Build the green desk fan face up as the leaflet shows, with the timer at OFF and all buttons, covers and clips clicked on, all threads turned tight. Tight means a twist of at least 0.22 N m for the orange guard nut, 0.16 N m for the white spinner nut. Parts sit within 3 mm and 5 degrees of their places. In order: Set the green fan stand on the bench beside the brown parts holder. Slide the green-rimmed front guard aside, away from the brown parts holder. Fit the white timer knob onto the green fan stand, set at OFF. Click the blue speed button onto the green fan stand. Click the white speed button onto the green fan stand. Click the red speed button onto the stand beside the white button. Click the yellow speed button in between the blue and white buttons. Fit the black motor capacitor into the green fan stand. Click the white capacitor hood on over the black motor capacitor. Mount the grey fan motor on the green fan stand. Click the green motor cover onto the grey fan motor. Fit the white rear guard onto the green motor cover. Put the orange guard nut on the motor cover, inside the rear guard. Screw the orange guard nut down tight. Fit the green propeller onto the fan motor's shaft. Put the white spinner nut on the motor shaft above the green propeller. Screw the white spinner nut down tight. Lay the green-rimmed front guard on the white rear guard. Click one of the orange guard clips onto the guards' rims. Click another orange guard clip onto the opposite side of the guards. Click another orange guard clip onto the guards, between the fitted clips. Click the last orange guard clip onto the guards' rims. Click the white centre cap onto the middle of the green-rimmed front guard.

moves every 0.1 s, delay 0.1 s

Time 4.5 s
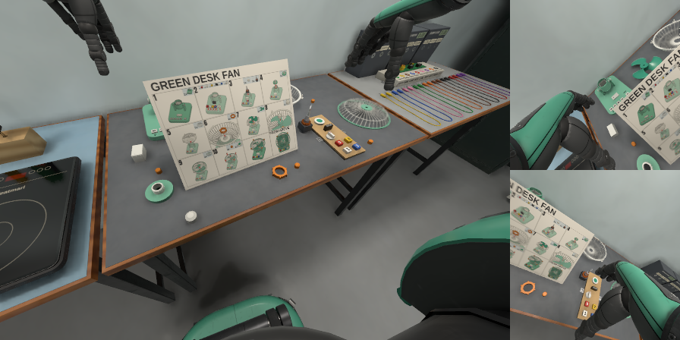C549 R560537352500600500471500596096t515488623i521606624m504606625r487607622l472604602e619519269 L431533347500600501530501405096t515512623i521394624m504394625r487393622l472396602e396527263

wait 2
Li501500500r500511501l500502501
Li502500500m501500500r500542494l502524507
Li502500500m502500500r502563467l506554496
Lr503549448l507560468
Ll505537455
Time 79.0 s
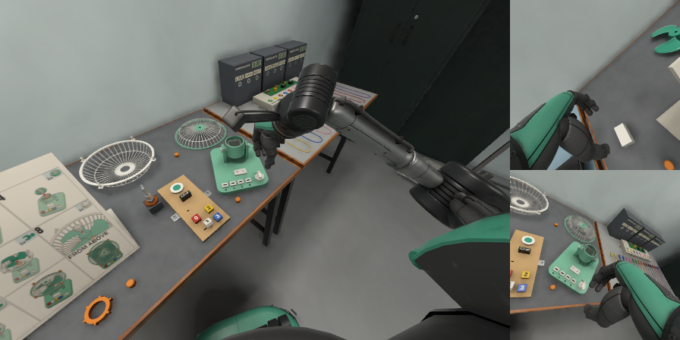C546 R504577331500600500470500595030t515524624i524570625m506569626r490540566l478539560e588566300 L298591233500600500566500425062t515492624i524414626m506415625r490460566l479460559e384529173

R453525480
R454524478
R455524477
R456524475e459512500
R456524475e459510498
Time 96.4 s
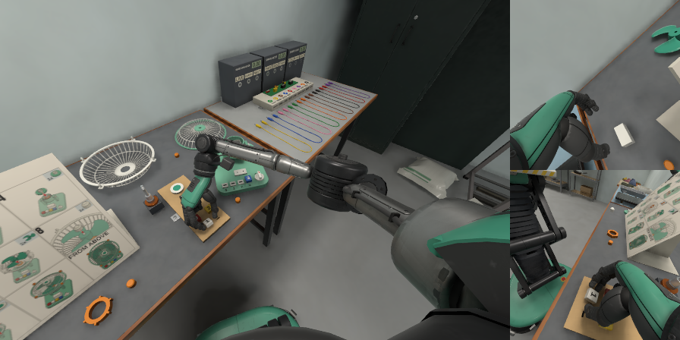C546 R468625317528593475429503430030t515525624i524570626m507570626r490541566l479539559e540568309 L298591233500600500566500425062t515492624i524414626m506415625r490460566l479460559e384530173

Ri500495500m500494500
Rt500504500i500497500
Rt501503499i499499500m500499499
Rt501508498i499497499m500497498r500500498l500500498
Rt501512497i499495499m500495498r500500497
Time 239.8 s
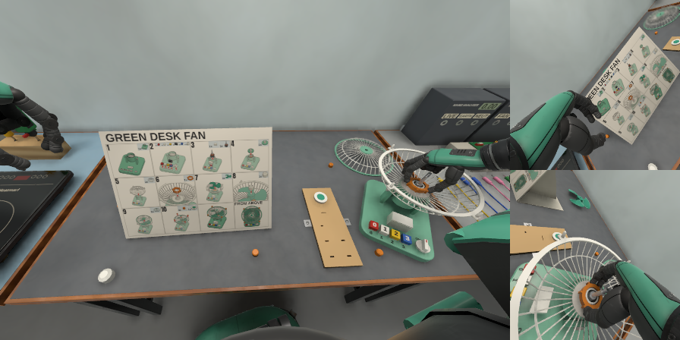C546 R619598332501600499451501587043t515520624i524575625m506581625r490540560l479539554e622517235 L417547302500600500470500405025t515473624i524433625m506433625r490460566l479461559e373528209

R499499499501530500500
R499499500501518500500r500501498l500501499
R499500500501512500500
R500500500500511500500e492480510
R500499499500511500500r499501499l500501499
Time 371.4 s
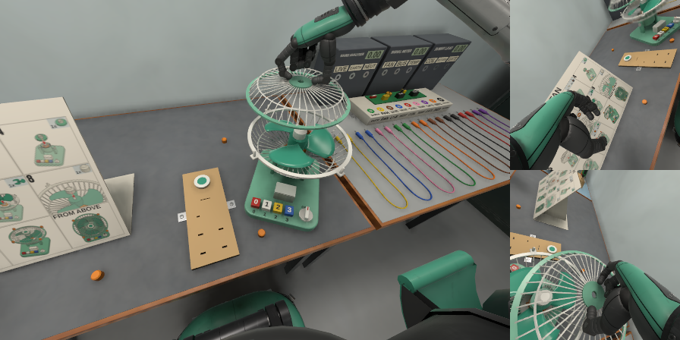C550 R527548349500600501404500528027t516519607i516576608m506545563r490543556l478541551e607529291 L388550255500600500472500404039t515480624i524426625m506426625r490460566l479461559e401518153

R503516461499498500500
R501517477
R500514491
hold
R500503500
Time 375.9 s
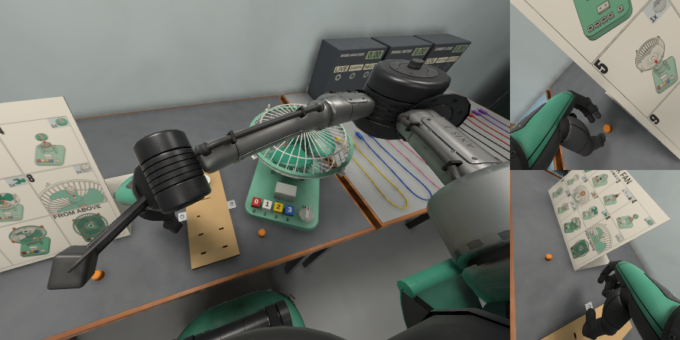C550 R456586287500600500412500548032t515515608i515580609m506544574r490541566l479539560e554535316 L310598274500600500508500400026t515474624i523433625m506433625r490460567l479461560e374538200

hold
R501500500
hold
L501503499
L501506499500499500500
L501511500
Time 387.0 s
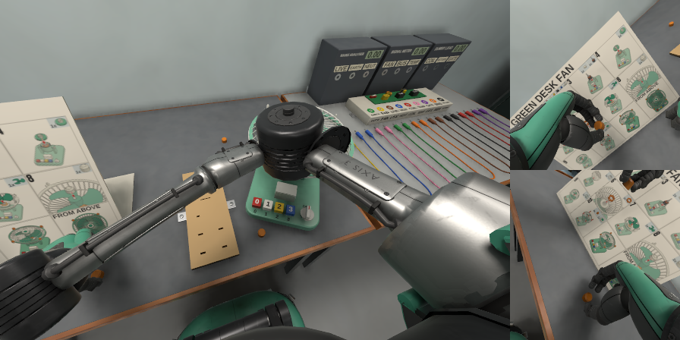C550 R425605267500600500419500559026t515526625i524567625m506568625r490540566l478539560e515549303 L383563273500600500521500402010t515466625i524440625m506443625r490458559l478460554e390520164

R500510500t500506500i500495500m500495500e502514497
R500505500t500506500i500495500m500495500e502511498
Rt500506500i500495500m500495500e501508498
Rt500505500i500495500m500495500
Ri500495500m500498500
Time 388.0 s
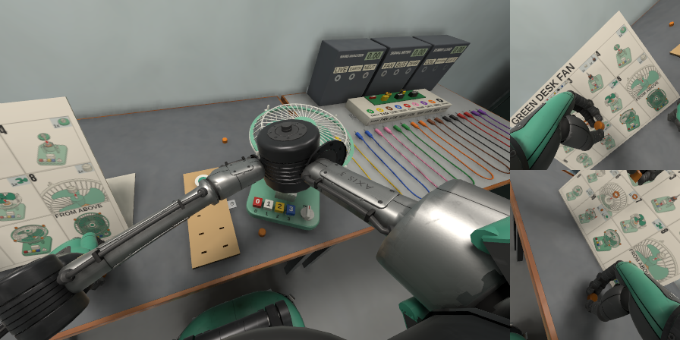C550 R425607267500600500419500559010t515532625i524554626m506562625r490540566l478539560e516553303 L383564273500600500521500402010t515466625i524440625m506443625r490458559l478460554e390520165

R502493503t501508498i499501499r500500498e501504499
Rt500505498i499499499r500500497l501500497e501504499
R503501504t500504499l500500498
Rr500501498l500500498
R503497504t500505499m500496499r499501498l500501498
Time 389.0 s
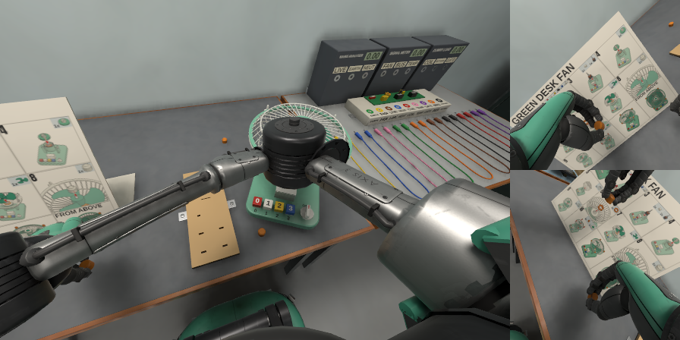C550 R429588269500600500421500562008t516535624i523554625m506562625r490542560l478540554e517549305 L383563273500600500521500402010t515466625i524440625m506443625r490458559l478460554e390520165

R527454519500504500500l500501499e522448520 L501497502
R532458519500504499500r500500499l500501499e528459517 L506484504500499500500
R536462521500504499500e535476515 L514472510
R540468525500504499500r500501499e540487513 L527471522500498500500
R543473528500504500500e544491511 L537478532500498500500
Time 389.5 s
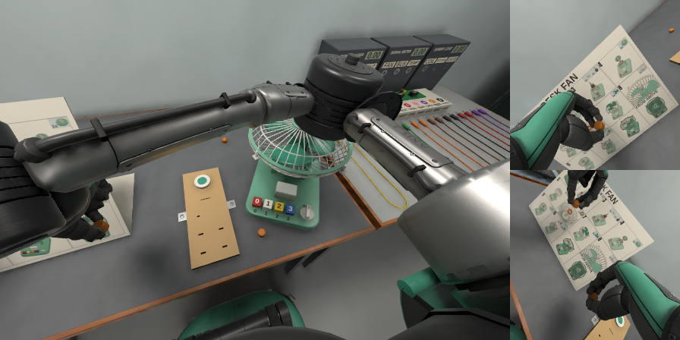C550 R445568280500600500426500567008t516535624i524554625m507562625r490542558l478541553e533532313 L388554278500600500523500403010t515466625i524440625m506443625r490458559l478460554e385522171

R544477529500505500500e547493509 L542487537500498500500t501494498i499503499
R545480529500505499500 L543493538500497500500
R545481529500505499500 L544496537500497500500t501493498i499504499r500500499l501500499
R546484529500505499500 L546498535500497500500
R547486529500505499500 L548499533500497500500t501494498l500499499
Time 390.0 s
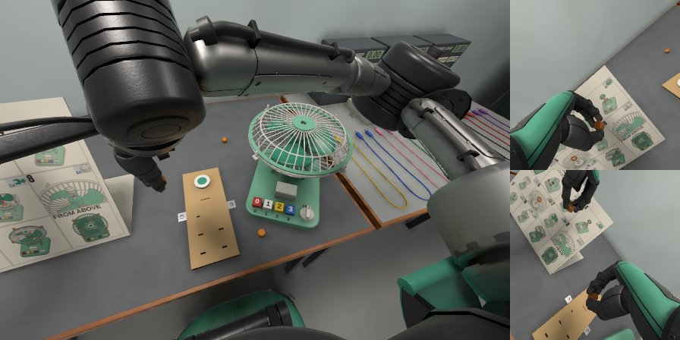C550 R468557294500600500432500574008t516535624i524554625m507562625r490543558l478541553e559531315 L411550296500600500528500404009t515466624i524439625m506443625r490458559l479460553e374532205

R548488529500505499500 L550499531500497501500t501495499i499503499e506514576
R547490530500505500500 L552499527500497501500
R547491529500505500500e555500480 L554499523500497501500t500495499r500500501l501501501
R547492529500505499500e553499476 L556499519500497500500
R547493529500506499500 L557499515500497500500t500494498e526486553
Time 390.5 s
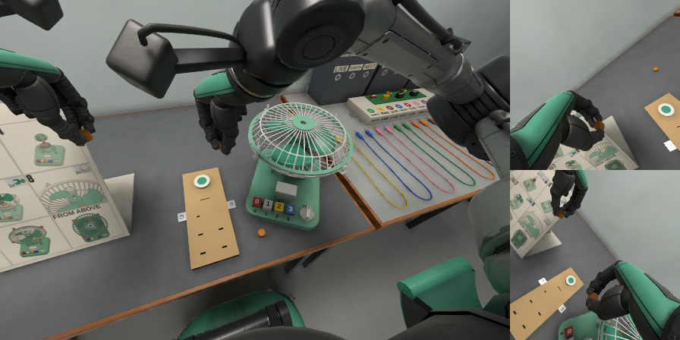C550 R493552310500600500439500579008t516535624i524554625m507562625r490543558l478541553e587531306 L438550309500600500534500406010t515466625i523439625m506443625r490458559l479460554e381537242

R546494530500506500500 L557499512500497500500e526472544
R546494529500505500500 L557499509500497500500e528463538
R547494529500504500500 L557499507500498500500t500493498i499504499r500500499l500499499e532461534
R547494530500505500500t499506498m499494497l501500499 L557499505501497500500e537458530
R547496530500505499500 L557500503501497499500r500500498e542459526
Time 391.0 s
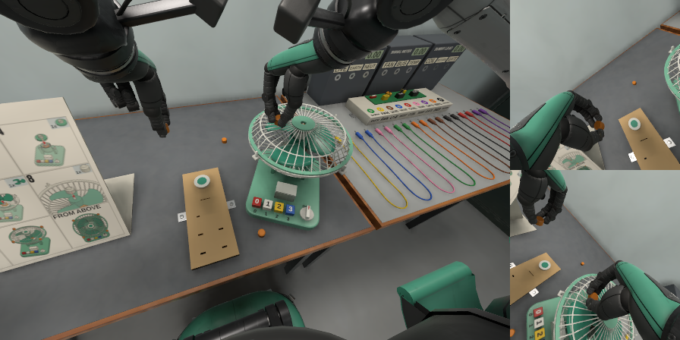C550 R515549324500600500446500584008t516535624i524554625m507562625r490543558l478541553e605531293 L464549314499600500538500407009t515466624i523439625m506443625r490458559l479459553e394523260

R547497530500504499500 L558501502500497499500l500500499
R547498529500504500500 L557502502500498499500
R546500529500504500500 L556506502500498500500e552468515
R546502530501504500500 L550511503500498500500e548469509
R545505529501504500500 L541516502e540487509
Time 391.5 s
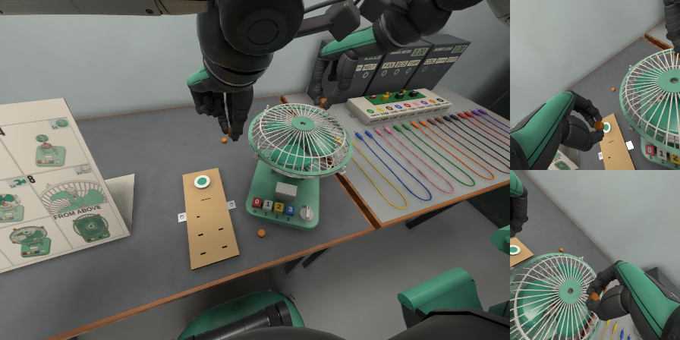C550 R539549339500600500452500588007t515535624i523553625m506561625r490543558l479541552e617530276 L494551316499600500543501410009t515466624i523439625m506443625r490458557l478459552e419507273

R539514525500503500500 L525518501500499499500e522505509
R530521520500503500500 L508514501
R517521511 L499508500t500496499
R505516503 L498503499r500500501l501500501
R500508500t499506499m500496499 Li500503499
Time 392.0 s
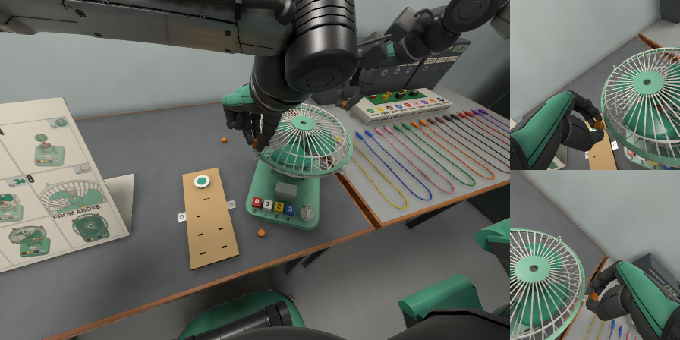C550 R555558349500600500457500590007t515535624i523553625m506561625r490543558l479541552e621528266 L503558316500600500544500410010t515466624i523440625m506443625r490458558l478459552e430505276

Rt499505499i500501500r500499501l500499501 Lt500495499m501502500r500500502
hold
Rl500499501
Rt499504499i500499500m500496499r500500501l500500501
hold
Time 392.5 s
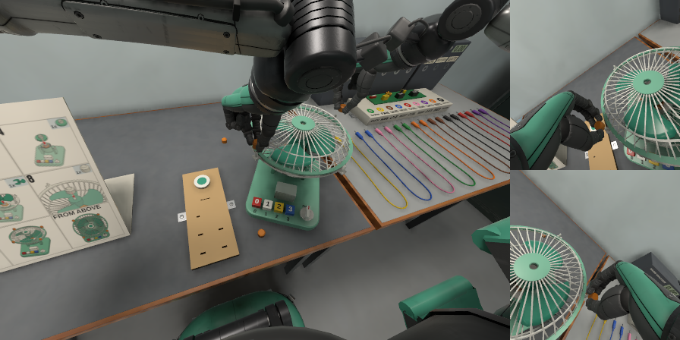C550 R555558349500600500457500590008t515535625i523554625m506562625r490542559l478540553e621528266 L502558316500600500544500410010t515466625i524440625m507443626r490458559l479459553e430505276

Rr500500501l501500501
Rm500496498 L500500499
R499500500
hold
hold
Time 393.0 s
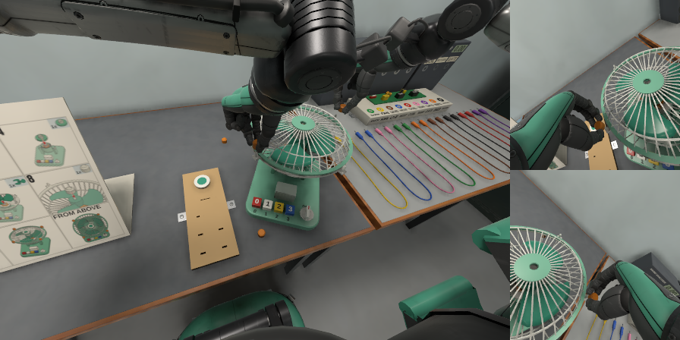C550 R554558349500600500457500590008t515535625i524554625m506562625r490542560l479540554e621528266 L502558316500600500544500410010t515466625i524440625m507443626r490458559l479459553e430505276

hold
R499504504 L500502500
R498509507 L500505500
R499511506 L500508500
R500510502 L500509500
R500509500 L500509500
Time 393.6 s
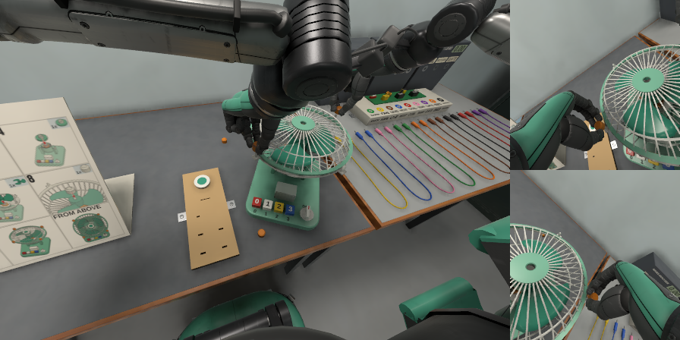C550 R554561351500600500457500590008t515535625i524554625m506562625r490542560l479540554e621529268 L502560316500600500544500410010t515466625i524440625m507443626r490458559l479459553e430506276

R500509499 L500509499
hold
hold
Ri500499499
R501501500t498506498 L501500500t501495499m499503498l500500501
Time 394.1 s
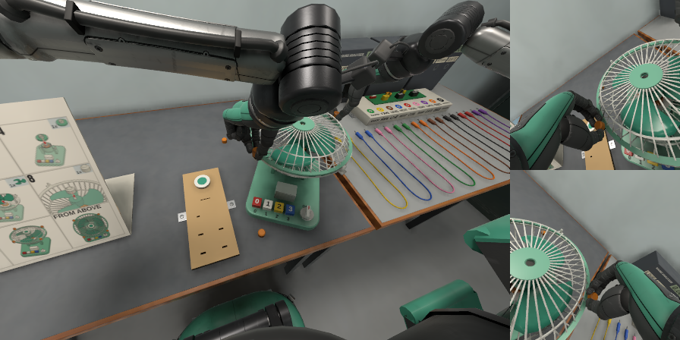C550 R554565351500600500457500590008t516535625i524554625m506561625r490542560l479540554e621529267 L502564316500600500544500410010t515466625i524439625m507443626r490458559l479459553e430508277

Rt499505498m500497499 Lt501497499m500502498
R501499501t500501500m500499500 L500499500t500499500i500501500m500501500l500501500
Rt500499500i500501500m500501500 Lt499500500i500499500m501499501l500500499
Rt500498501i500502501m500501500 Lt499501500i500498500m500498501
R501498500t499498500i500502501m500502500 L500498500t500502500i500498500m500497500
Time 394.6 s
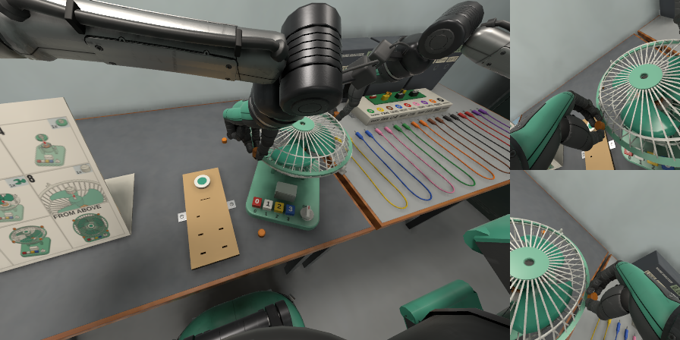C550 R554565351500600500457500590009t516534625i524554625m506562625r490542560l479540554e621529267 L503564316500600500544500410012t515467625i524439625m507443626r490458560l479460554e430508277

R502495500t499497500i500503500m500503500 L501495500t500502500i500497500m500497500
R503492499t499496500i499504500m500504500 L502493499t500503500i500497500m500496500l501500501
R503492499t500497500m500502500 L502493499t500502500i500499500m500496500r500501503l501501502
R502493499t499506499i500499499m500497500r500498506l500499505 L502493499t500495499i500503500m499505499r500502506l500502506
R501495499i500499499m500493500 L501495499t500493499i500505500
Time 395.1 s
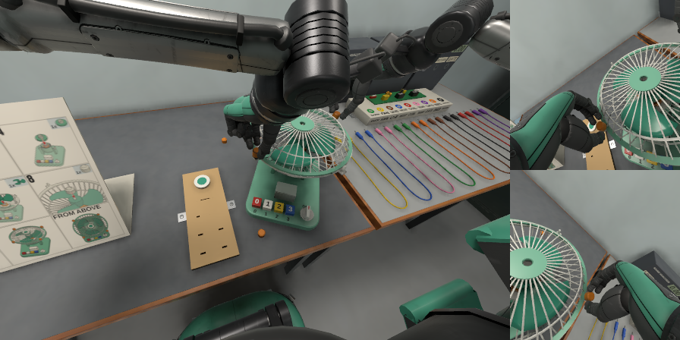C550 R555562351500600500457500590019t516529625i523560626m506566625r490542560l479540554e621529267 L503561316500600500544500410019t515471625i524435625m507437626r490459561l479460555e430507276

Rt500504499i500498500m501500500 L500497500i500505500
R500499500t501508497i499495499m500498498r500501500l500500501 Lt500497500i500506500
Rt500502500i500498500m500496500r500500501l500500501 Lt501497499i499502499m500502499
R500500500m500497501 L500501499t500500501i500502500m501500500
R500501500m500497501 L500502499t501497499i500503499m500502499
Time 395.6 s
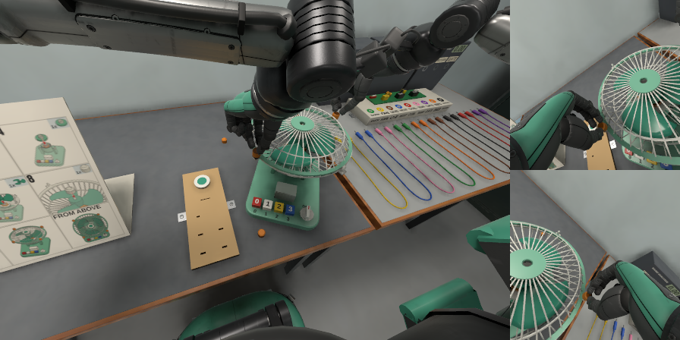C550 R555561351500600500457500590004t515538623i523556625m506560625r490540566l479539559e621529267 L503560316500600500544500410004t515463624i523443625m506444625r490460566l478461559e430507276

R500503500t500502500i500499500 L500503500t501489496i499507498m500505498r500499498l501499498
R500505500t501511496i499494498m500495497r500500498l500500498 L500505500t500500501i500500501m500499500r500500501l501500500
R501507500t500502500i500499500m500499500r500501500l501500500 L499507500t499504501i500498501m500497501l500500501
R502510499t500496501i500502501m500500501 L499509500t499505502i501496502
R502512499i501504502l500500501 L498512500i501496501
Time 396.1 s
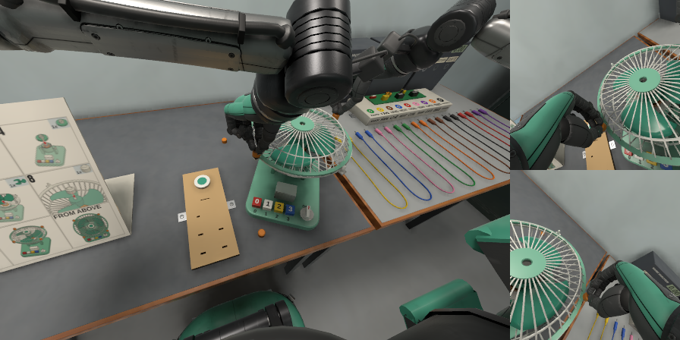C550 R555562351500600501457499590000t515543622i523553624m506556624r491540565l479539559e621529267 L503561316500600501544501410000t515461624i523446625m506445624r490460566l479461559e430507277

R503516500i501505502 L498515500i501495501m500498501
R503519501 L498518500i501494502m500498502
R504520500i501505502m500499500 L499519500i501492503
R504521500 L499520500m501496503
R504520500m500499500 L499519500i502490504
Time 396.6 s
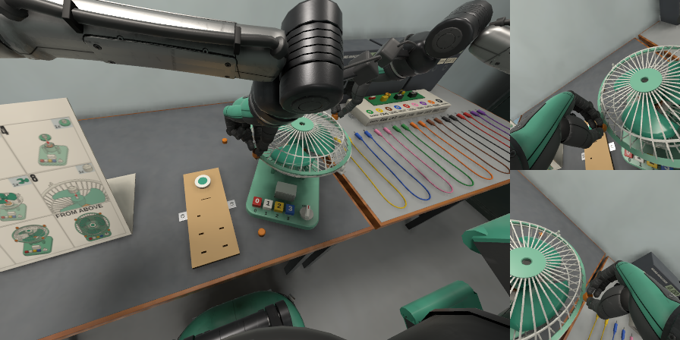C550 R556563353498600503457496590004t515537624i523555624m506557626r491541566l479539560e622528267 L503562317501600503544502410001t515463625i523448623m506446624r490460566l478461560e430508278

R502515500i501506502 L500513500i502489504
R501509500t500496500i501510502m500502499e499501501 L501507499t501503499i502485504m500492503e502498500
R500503500t500492500i501515502m500506499e499502504 L502503500t501507499i502479503m500487503
R499499500i500516502m500507499 L502499500t500507500i501478503m500486503
R499498501i500515502 L500498502i501480502m500487502
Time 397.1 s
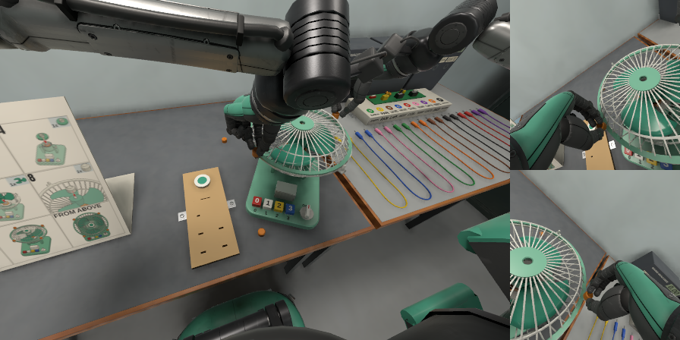C550 R556562351499600501457499590015t515532624i524564626m506562625r491541566l479539560e621528267 L503561315500600501544501410014t515467624i524436626m506440625r490460566l478461560e431507277

Rt500499500i500499499m500501500 L500498501i499502499
Ri500494499 L500498499i499510499m500503499
Ri500493499 Lm500506499
Lm500506499
Lm500503499
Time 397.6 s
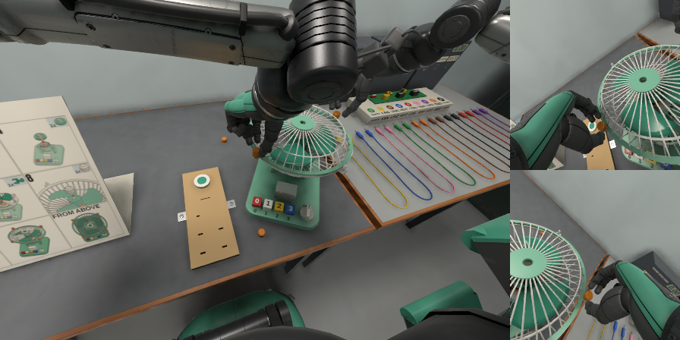C550 R555561351500600500457500590020t515530624i524565626m506564625r491541566l479539560e621528266 L503560315500600500544500410022t515471624i524434626m506433626r490460566l478461560e431506276

Li500501500
hold
hold
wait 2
R497505500i500499500 L498505501t500499500m500501500
R494510500t500503500i500498500m500499500r500500498l500500498 L497510502t500497500i500504500m500503500
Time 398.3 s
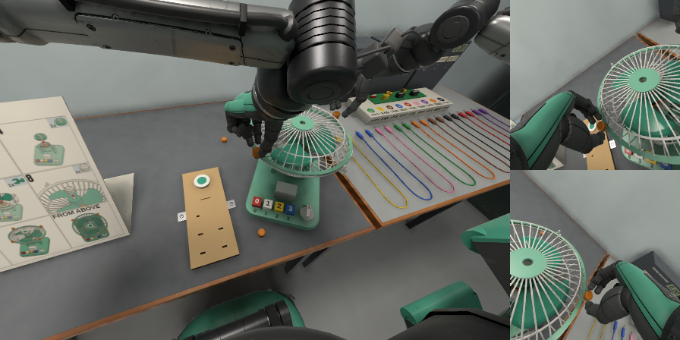C550 R555561351500600500457500590019t515530624i524564625m506564625r491541566l479539560e621528266 L503560315500600500544500410019t515471624i523436626m506436625r490460566l478461560e431506276

R494510500i500495500m500496500r499500500l501500500 L498510501t500495500i500506500m500505500
R497507500t500504500i500495500 L499506501t500495500m500505500
Rt500504500i500496500m500496500l500500501 L500503500t500497499i500502499m500501499r500499499
Rt500501500i500500499m500500499 Lt501496498r500500497l501500498
R500502500t500503499i500500499m500499499r500500498l500500498
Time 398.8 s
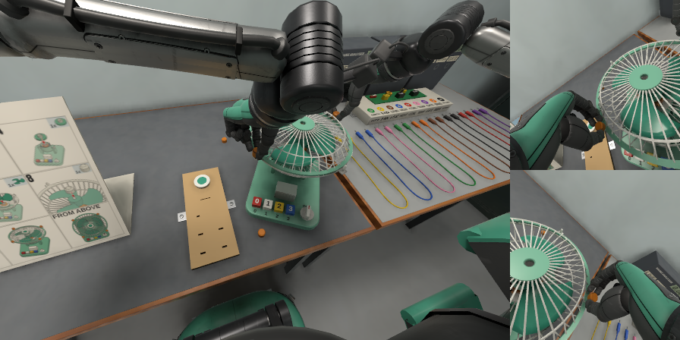C550 R554565351500600500457500590012t516533624i524559626m506561625r490541566l479539560e621529267 L503563316500600500544500410012t515468625i524440626m506441625r490460566l478461560e430508277

Rt500504499i500498500m500497499r500500497 Lt501496499i500503499m500501500r500500497l501500497
R500499500l501500497 L500500500
R500497500i500499500r500500497 L500497500
R500494500t499503499l500501498 L500494500r499499498l500499499
R500493500i500499499r500501498 L500493500
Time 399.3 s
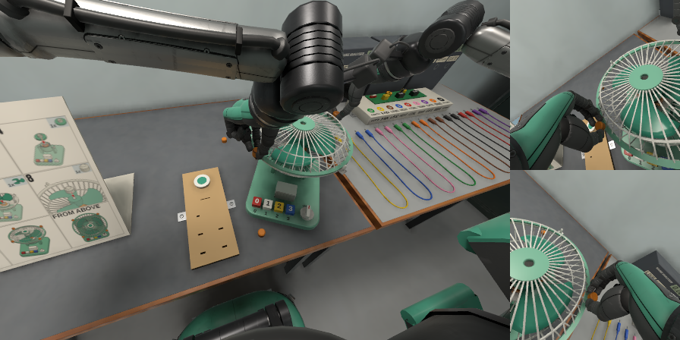C550 R554564351500600500457500590011t516534624i524557625m506561625r490540563l479539557e621529267 L503563316500600500544500410012t515467624i524440625m506441625r491460562l479461556e430508277

R500495499 Ll500499499
L500498500
R500499500 Lt500499500
Lt499502501i500500501m500501501r500501505l500501504
Lt500501500i500499500m500500501
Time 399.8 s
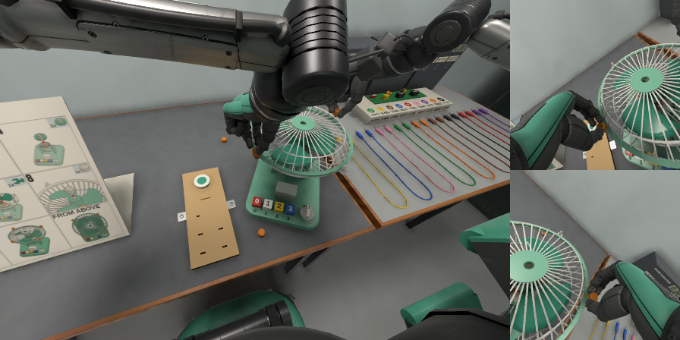C550 R554563351500600500457500590010t516534624i524557624m506561625r490541561l478540556e621529267 L503561316500600500544500410007t515464624i524442625m506441625r490460562l479460556e430507276

Lt500498500i500501500m500501500r500500502l500501501
Lt500505501i500495500m500495500r500500501l500500501
hold
hold
hold
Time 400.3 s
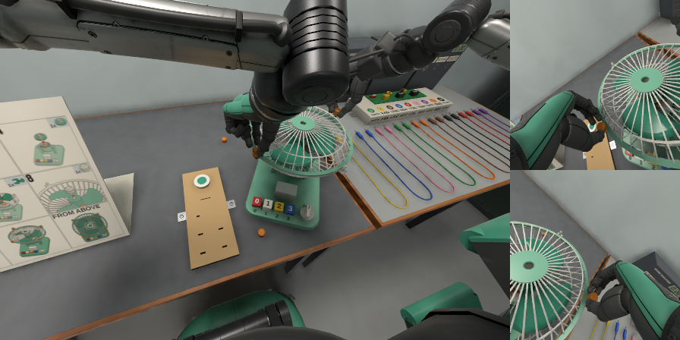C550 R554563351500600500457500590010t516534624i524557624m506561625r490541561l478540556e621529267 L503561316500600500544500410015t515468625i524438625m506437625r490460566l478461559e430507276

Li500499500
hold
R500496500
R500488500
R500486500
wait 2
